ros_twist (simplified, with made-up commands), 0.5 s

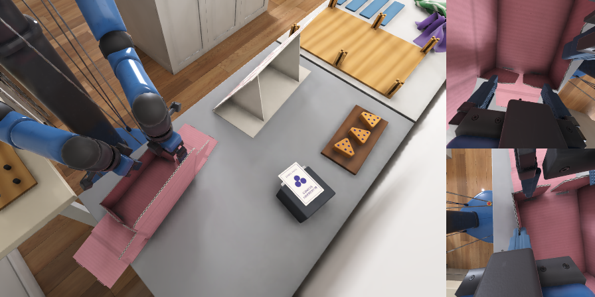R 416 -62 66, -2 34 -94, 100 5 0, 3. L 491 25 86, 3 0 -100, -100 -5 -3, 94. Base. Camera 815 -146 748, -27 38 -89, 81 59 0

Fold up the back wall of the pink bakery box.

right_twist: {linear: {x: 0.000, y: 0.000, z: 0.000}, angular: {x: 0.00, y: 0.00, z: 0.00}}
right_gripper: {position: 0.000}
left_twist: {linear: {x: -0.013, y: -0.001, z: -0.005}, angular: {x: 0.00, y: 0.00, z: 0.00}}
left_gripper: {position: 0.094}
cmd_vel: {linear: {x: 0.000, y: 0.000}, angular: {z: 0.000}}
